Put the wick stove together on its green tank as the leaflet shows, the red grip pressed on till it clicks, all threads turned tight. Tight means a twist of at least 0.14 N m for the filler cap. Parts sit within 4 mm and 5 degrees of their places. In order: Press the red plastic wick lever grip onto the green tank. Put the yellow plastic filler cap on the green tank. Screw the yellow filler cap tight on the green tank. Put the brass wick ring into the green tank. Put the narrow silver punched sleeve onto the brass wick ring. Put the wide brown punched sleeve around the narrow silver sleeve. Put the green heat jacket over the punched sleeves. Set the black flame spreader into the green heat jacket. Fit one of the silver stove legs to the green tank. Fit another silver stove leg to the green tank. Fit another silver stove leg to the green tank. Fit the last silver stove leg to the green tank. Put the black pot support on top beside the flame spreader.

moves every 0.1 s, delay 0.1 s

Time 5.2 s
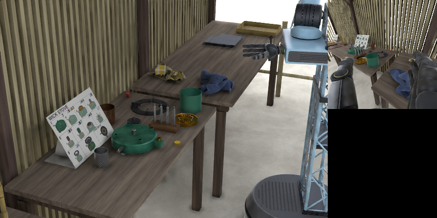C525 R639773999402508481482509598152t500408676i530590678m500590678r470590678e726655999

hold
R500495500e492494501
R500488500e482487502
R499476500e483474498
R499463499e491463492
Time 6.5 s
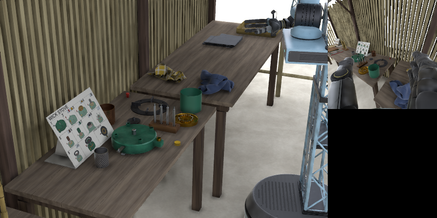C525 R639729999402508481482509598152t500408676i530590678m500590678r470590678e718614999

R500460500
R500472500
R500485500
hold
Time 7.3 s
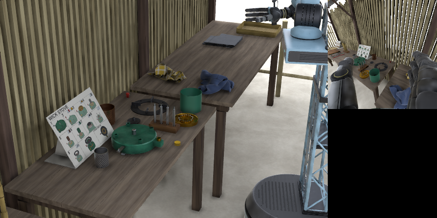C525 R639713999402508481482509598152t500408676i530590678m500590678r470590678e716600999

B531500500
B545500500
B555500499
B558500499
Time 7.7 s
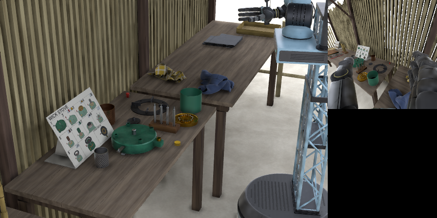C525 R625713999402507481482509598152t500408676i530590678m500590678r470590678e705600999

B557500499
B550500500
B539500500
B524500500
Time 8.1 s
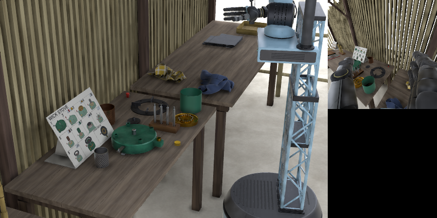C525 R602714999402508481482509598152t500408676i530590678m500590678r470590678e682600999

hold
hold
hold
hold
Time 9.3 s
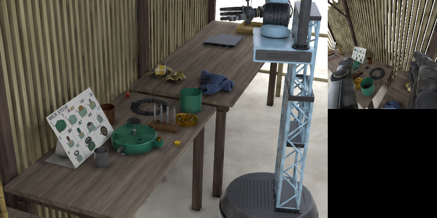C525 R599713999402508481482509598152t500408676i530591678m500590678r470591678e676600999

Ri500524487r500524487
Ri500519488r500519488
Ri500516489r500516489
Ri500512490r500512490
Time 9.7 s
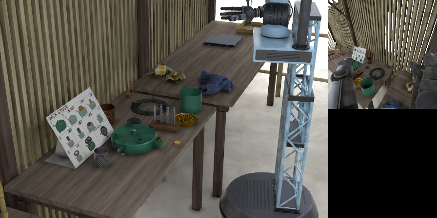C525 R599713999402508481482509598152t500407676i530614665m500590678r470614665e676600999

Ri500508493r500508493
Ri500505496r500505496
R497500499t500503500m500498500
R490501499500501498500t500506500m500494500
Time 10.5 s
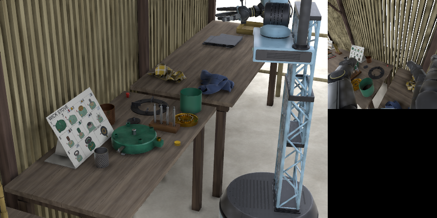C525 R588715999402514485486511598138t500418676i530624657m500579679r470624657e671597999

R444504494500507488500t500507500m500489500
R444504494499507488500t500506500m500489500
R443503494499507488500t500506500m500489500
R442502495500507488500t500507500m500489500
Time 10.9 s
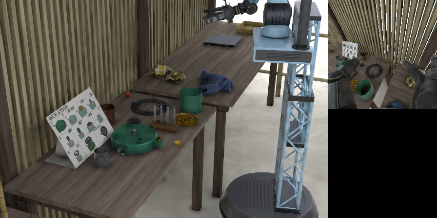C525 R564717999405529493497514599117t500426676i530624657m500566678r470624657e656590999

R443502495500507488500t500508500m500489500
R443502494500507488500t500508500m500488500
R443501494500507488500t500509500m500488500
R442501494500507488500t500509500m500488500e466490481
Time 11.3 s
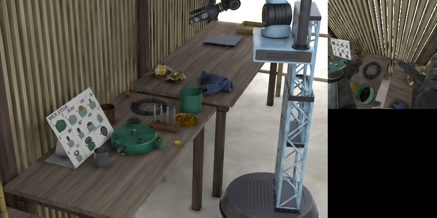C525 R541718999410544501508515599095t500434676i530624657m500553678r470624657e640584999

R442500495500507488500t500509499m500488500
R442500495500507488500t500509500m500488500
R442499495500507488500t500509500m500488500
R441499494500507488500t500510500m500495500
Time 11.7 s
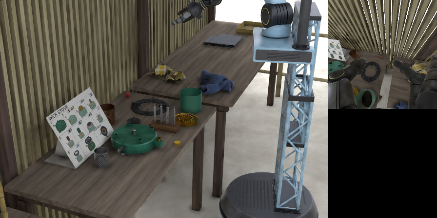C525 R517719999419558507519514597072t500444676i530624657m500539678r470624657e626581999

R442500495500506488500t500510500m500495500e467504490
R442501496500506489500t500511500m500498500e468509496
R442503497500507489500t500512500e468514501
R442506496500507489500t500512500
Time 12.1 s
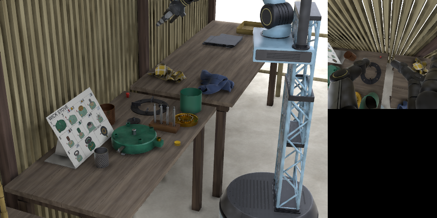C525 R493720999430570513529511595055t500455676i530624657m500533678r470624657e612583998

R443511495500507489500t500504499i500499501m500493498r500499501
R445517496500506489500t500501500i500501500m500499500r500501500
R448524496500506490500t500502500m500501500
R452531497500505491500t500505499i500499501m500496499r500499501
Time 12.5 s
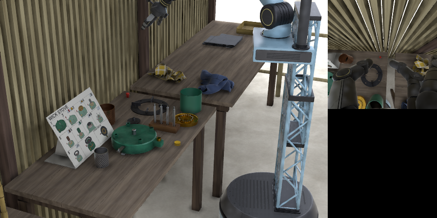C525 R470726999444581518539507592045t500461676i530625657m500530677r470625657e598595999

R457536496500505492500t500512498i500495504m500484496r500495504
R463542497500504493500t500502500i500500499m500502501r500500499e452540495
R469547498501503495500i500504497r500503497e454540492
R474550499501503496500t500497501i500503497r500503497
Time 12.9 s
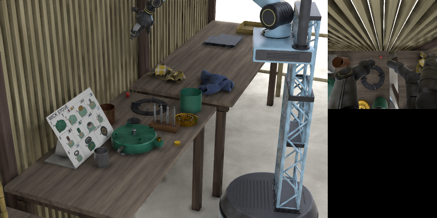C525 R453742999455587520545503589033t500468675i530619662m500525677r470619662e579612999

R480553500501503497500i500505496
R485555500501502498500r500503497
R490557499501501499500r500506494
R493557499501501499500e475537493
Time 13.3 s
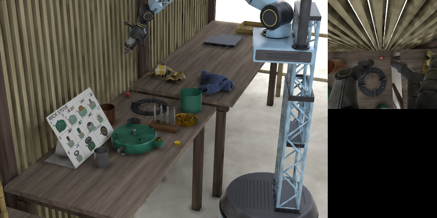C525 R445764999460589521548501588043t500466676i530624657m500532678r470617663e565630999

R497557501e476537492
R498557501e479537492
R500558501e481539493
R501558501e482541493
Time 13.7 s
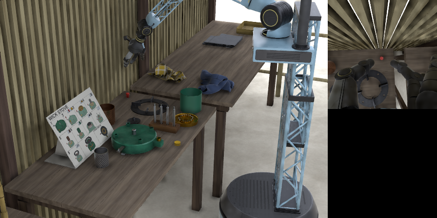C525 R443787999461589522548500588044t500466676i530625657m500533678r470619662e556646999

R501558501e484543493
R501558500e486545493
R501557501e488545492
R501555501e490546492
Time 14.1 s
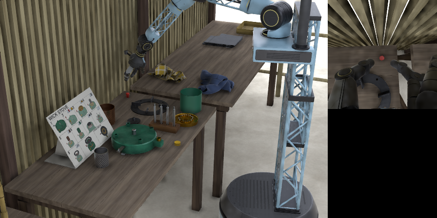C525 R443811999461589522548500588044t500466676i530625657m500533678r470619662e550664999

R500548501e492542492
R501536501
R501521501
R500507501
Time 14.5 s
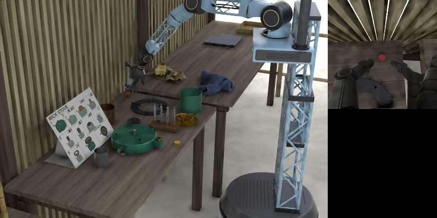C525 R444829999461589522548500587044t500466676i530625657m500533678r470619662e547682999

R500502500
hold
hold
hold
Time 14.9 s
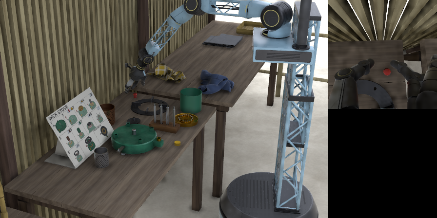C525 R443830999460589522548500587044t500466676i530625657m500533678r470619662e547684999

R500505501
R501510502
R502518503
R501520503
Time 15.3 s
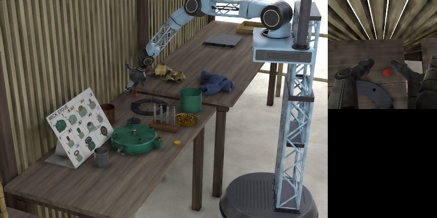C525 R444833999460589522548500587044t500466676i530625657m500533678r470619662e547686999

R501518501
R500511501
R500505501
hold
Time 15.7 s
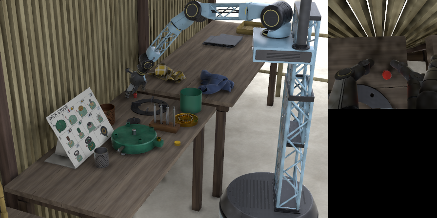C525 R444840999460589522548500587044t500466676i530625657m500533678r470619662e548694999

hold
Rt500501500m500497500
Rt500505500m500494500
Rt500508500m500491500
Rt500511500m500489500
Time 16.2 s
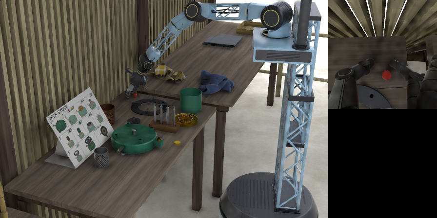C525 R444840999460589522548500587038t500468676i530625657m500529678r470619662e548694999

Rt500512500m500488500
Rt500510500m500494499
Rt500505500m500495499
Rt500501500m500496499
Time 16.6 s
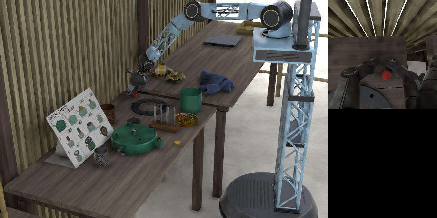C525 R444840999460589522548500587015t500480676i530625657m500518678r470619662e548694999

Rt500505498i500497503m500489497r500504497
Rt500501500i500500499m500501500r500506495
Rt500506498i500498501m500494498r500504496
Rt500500501i500502498m500504502r500503497
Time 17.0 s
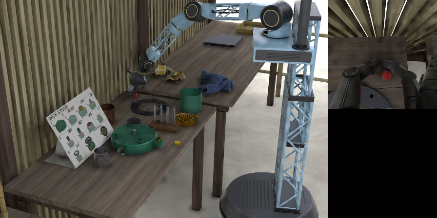C525 R444840999460589522548500587007t500482675i530623659m500513677r470622659e548694999

Rt500499501r500502498
hold
hold
R500495500t500498500m500502500
R501490500t500495500m500506500
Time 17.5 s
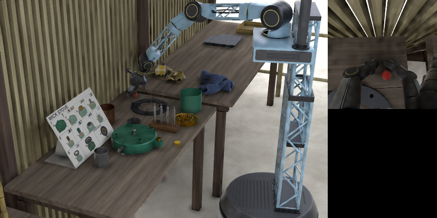C525 R444840999460589522548500587009t500482676i530625656m500515678r470625657e548694999

R502482500500497501500t500492500m500509500
R505480499500494502500t500489500m500511500
R508483501501490504500t500488500m500512500
R512491500501487505500t500490500m500510500
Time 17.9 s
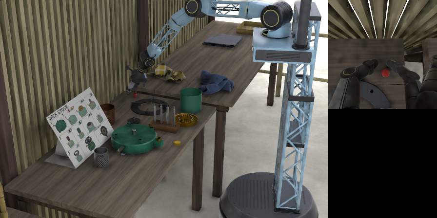C525 R445833999458588521545500589024t500476676i530625656m500523678r470625657e548686999

R514497500501485506500t500493500
R514499501501485506500e498487496
R514500500501485506500e498494498
R514500501501485506500
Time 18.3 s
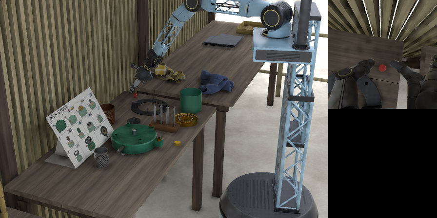C525 R450831999448584513526501597043t500466676i530625657m500532678r470625657e548679999

R513500500501485506500
R513500501501487505500
R509500500501490504500
R506500500500493503500
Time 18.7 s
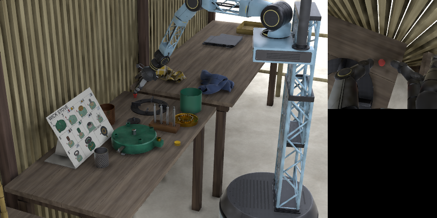C525 R455831999439579503505500600044t500465676i530625657m500533678r470625657e549678999

R503500500
hold
hold
hold
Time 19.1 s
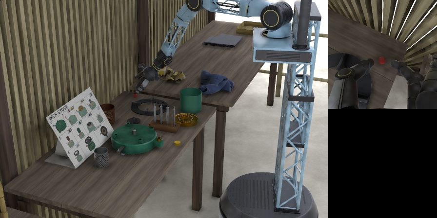C525 R456831999437578499499500600044t500465676i530625657m500533678r470625657e551678999

hold
hold
R498504500
R497508500
R494515499
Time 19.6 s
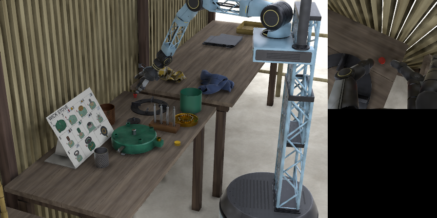C525 R456831999437578499499500600044t500465676i530625657m500533678r470625657e551679999

R492519500
R493519499
R495512500
R498505501
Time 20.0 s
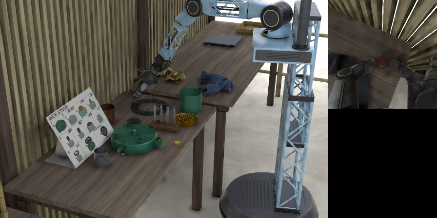C525 R453838999437578499498501600044t500465676i530625657m500533678r470625657e550688999

hold
hold
Rt500502500m500498500
Rt500505500m500495500
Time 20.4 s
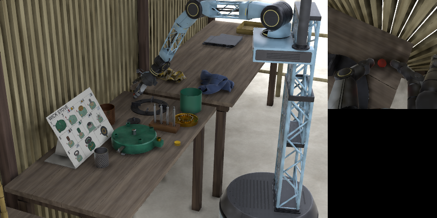C525 R453840999437578499499500600044t500465676i530625657m500533678r470625657e550689999

Rt500509500m500491500
Rt500511500m500489500
Rt500512500m500488500
Rt500503499i500499501m500495498r500499501
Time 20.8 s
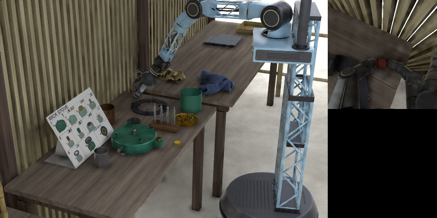C525 R453840999437578499499500600026t500474676i530625657m500523678r470625657e550689999

Rt500511496i500494505m500484494r500495505
Rt500518492i500493506m500473487r500493506
Rt500523490i500493506m500466484r500493506
Ri500492506r500492506
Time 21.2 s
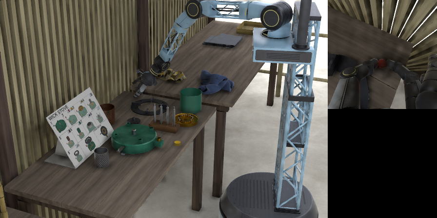C525 R453840999437578499499500600017t500478675i530620661m500519677r470620661e550689999

Ri500492506r500492506
Ri500492506r500492506
Ri500492505r500492505
R500499499i500492505r500492505
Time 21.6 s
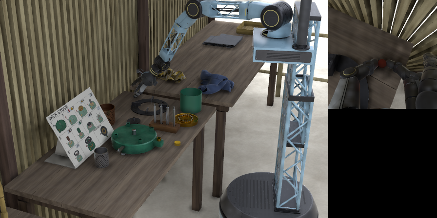C525 R453840999437578499499500600017t500478675i530611668m500518677r470611668e550689999

R500494499i500492505r500493504
R500488497500499500500i500492505m500468484r500493504
R499478489500497500500
R499470477500495500500i500496502r500495503
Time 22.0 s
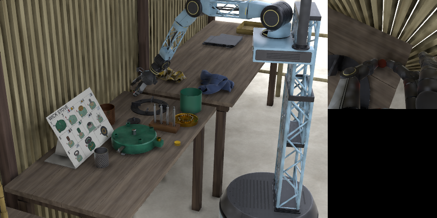C525 R453837999437578498498500600017t500478675i530602674m500518677r470603673e550687999

R498468464500492500500
R498472453500490500500
R497475448500488500500i500499500r500499500
R497475447500488500500
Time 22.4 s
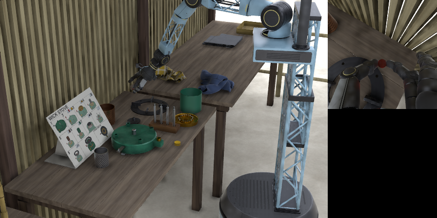C525 R452824999437577492486499599017t500478675i530599675m500518677r470599675e548673999

R498476447499488499500i500498501
R498477446499488499500i500497501r500498501e491473478
R497479446499488500500e491476477
R497481445499488500500e492479478
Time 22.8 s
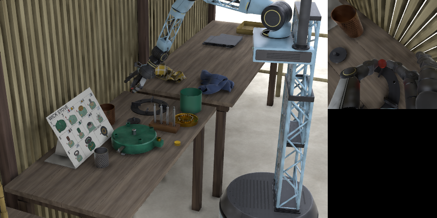C525 R451814996440578482470500595017t500478675i530596676m500518677r470598675e544660992

R498484445499488499500e493483480
R498486445500488499500
R497488443500488500500
R497491443499489500500
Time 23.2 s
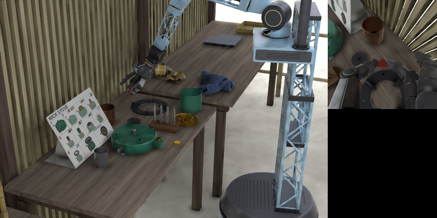C525 R450808973444578472455499589017t500478675i530595676m500518677r470596676e541652983

R497492444499489500500
R497494444500488500500
R498496443500488500500
R498498443499489499500
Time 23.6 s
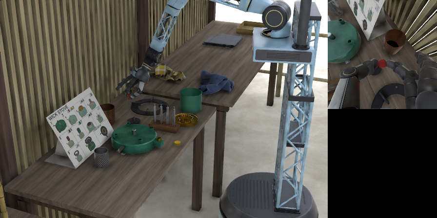C525 R448805949449578463440499580017t500478675i530595676m500518677r470596676e537649974

R498500443499490499500e490501470
R498501443500490500500e490503469
R497503443500490500500e490506469
R497504444500492500500e491507470
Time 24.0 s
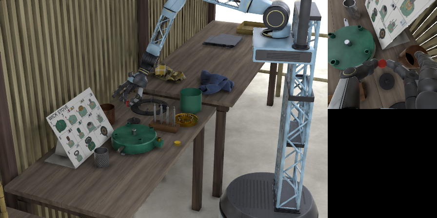C525 R447805925456578456429500571017t500478675i530595676m500518677r470596676e533650962

R497506444500493500500e491509470
R498507443500494500500e492510470
R498508443500495500500e493511471
R498510444500495500500e493514469
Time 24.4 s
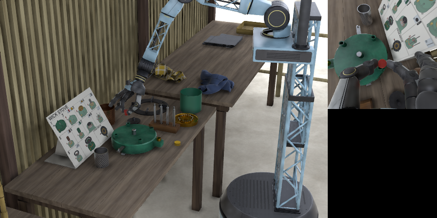C525 R446808901461578451423500563017t500478675i530595676m500518677r470596676e529653949

R498511444500496501500e494515469
R497511444500497501500
R498513444500497500500
R497512445
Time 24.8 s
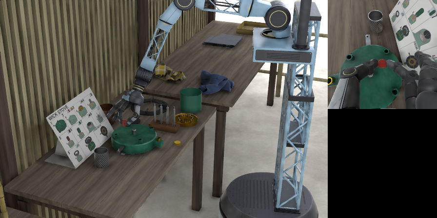C525 R445813877463578449419500559017t500478675i530595676m500518677r470596676e527660936

R498514445500498500500
R498514445e499521465
R498515447500499501500e500523464
R498514450
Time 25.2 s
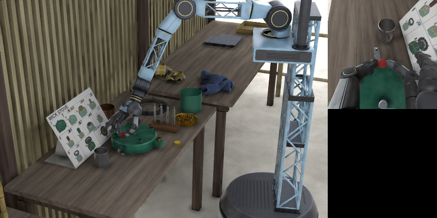C525 R444819854465578448417501556017t500478675i530595676m500518677r470596676e526668921

R499511463
R499506477
R499502491499500500500
R499500497
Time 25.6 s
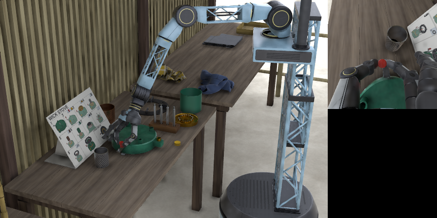C525 R443823840465578448417500556017t500478675i530595676m500518677r470596676e526675910

hold
hold
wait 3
R499500500
R497501500
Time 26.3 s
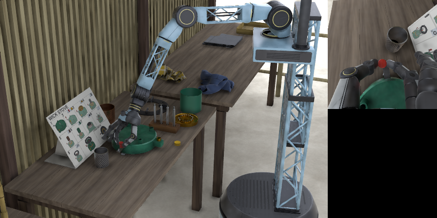C525 R443823840465578448417500556017t500478675i530595676m500518677r470596676e526676909

R495502501
R495502501
R494502501
R495502501
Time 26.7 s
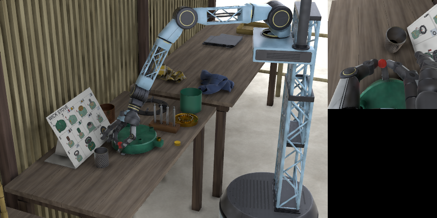C525 R441824840465578447417501556017t500478675i530595676m500518677r470596676e527677908

R497504500
R499505500
R500505500
R500505501
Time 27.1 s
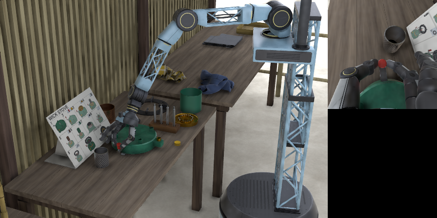C525 R440825840465578447417501556017t500478675i530595676m500518677r470596676e527679906

R500506501
R500506500
R501506500
R500505500
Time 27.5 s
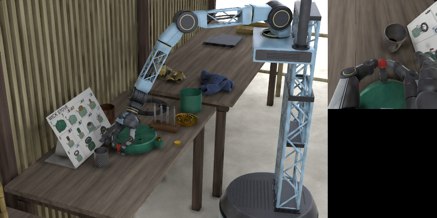C525 R440828840465578447417501556017t500478675i530595676m500518677r470596676e527682906

R500507501
R500509500501500500500
hold
hold
